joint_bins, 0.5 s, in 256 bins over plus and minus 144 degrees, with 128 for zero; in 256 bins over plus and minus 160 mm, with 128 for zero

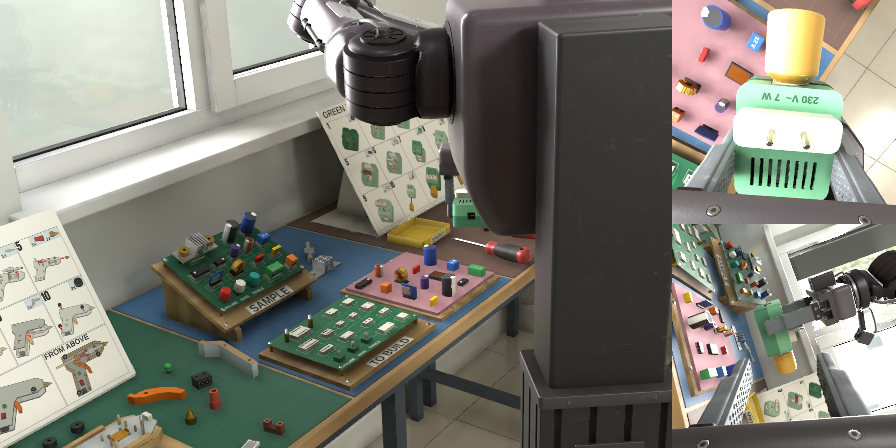R joints 6 52 -31 92 -38 51 127, 442 -128 914, 21 98 5, 23 -10 97, 52. L joints 101 17 -115 92 -68 9 -29, 483 56 905, 1 0 -100, -22 -97 0, 66. Torso joints 743. Base. Camera -1051 286 1478, 93 1 -36, -1 -100 -6

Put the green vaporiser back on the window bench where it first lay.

128 128 128 128 128 128 128 122 128 128 128 128 128 128 128 129 128 84 202 123
